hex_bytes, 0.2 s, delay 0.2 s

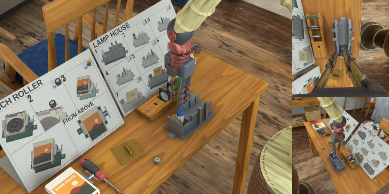R 70 1074 1191, -1 100 1, 72 1 -69, 23. Base. Camera 1206, -3 67 75, 100 4 0

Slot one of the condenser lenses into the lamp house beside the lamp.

82D63D7F8818817C32D8C800800800
